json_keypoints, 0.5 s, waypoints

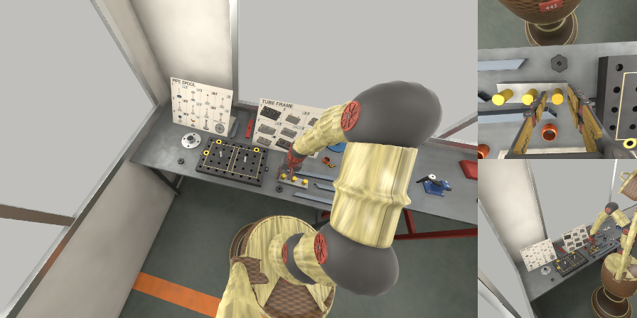R 416 -33 58, -1 0 -100, 19 98 0, 45. Base. Camera 42 196 889, 49 3 -87, 7 -100 0
{"arm": {"points": [416.9, -32.6, 177.9, 409.9, -64.7, 58.0, 422.0, -0.9, 57.8]}, "base": [0.0, 0.0, 0.000]}

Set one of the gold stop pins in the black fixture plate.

{"arm": {"points": [418.0, -32.9, 178.4, 413.9, -49.3, 58.5, 420.0, -17.0, 58.4]}, "base": [0.0, -0.1, 0.000]}
